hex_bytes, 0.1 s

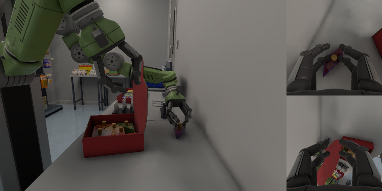R -39 54 384, 44 85 29, -85 50 -17, 24, tips 18 -20 146, 18 20 147, -18 20 147, -18 -20 146. L 165 262 632, 11 65 -75, -99 0 -15, 24, tips 18 20 146, 18 -20 147, -18 -20 147, -18 20 147. Base. Camera 1083, 0 23 97, 100 -1 0

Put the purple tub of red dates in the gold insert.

800800800800800800CF880080080080080080080080080080080080082A7FA7E0800800800CED800800800800800800800800800800800800800800800
